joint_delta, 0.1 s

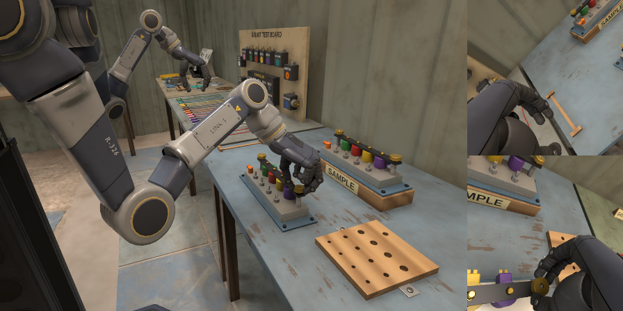R joints -8 21 -19 89 -24 -90 56, 501 -121 86, 0 1 -100, 84 -55 -1, 17, tips 16 30 124, 25 62 125, 7 62 125, -10 43 56, -22 42 51. L joints 80 40 -48 120 -126 103 173, 375 345 253, 0 0 -100, -98 17 0, 32, tips 15 -23 124, 23 -71 126, 6 -70 125, -10 -41 66, -21 -39 59. Torso joints 636. Base. Camera 192 -609 425, 28 87 -41, 94 -32 -5

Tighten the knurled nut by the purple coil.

R420589534374438348774485t502514496i498492498m499493497r500500500l500500500 L500500500500500500500499t500500500i500499500m500499500r500500500l500500500 B500500500
